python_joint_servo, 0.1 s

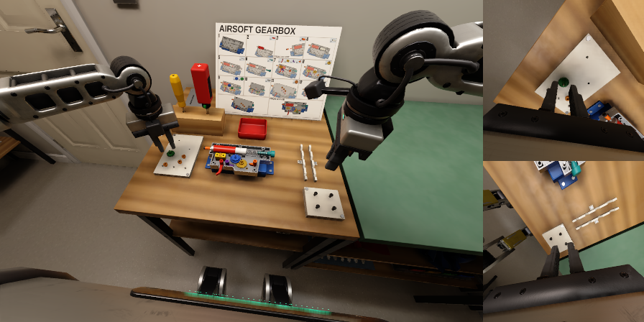R joints 98 48 -91 122 -83 91 -1, 360 -160 152, 0 0 -100, 96 -27 0, 18. L joints 79 57 -87 102 -97 85 -105, 444 269 58, 0 0 -100, 49 -87 0, 22. Torso joints 371. Base. Head 6 52. Camera 115 8 437, 61 6 -79, 11 -99 0
right.servo_j([1.707, 0.842, -1.596, 2.135, -1.456, 1.589, -0.009])
right.gripper.move(0.018)
left.servo_j([1.385, 0.988, -1.519, 1.775, -1.689, 1.487, -1.839])
left.gripper.move(0.022)
torso.move(0.371)
base.move(0.000, 0.000, 0.000)
head.move(0.105, 0.907)

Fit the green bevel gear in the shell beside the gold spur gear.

left.servo_j([1.383, 0.987, -1.519, 1.774, -1.691, 1.485, -1.838])
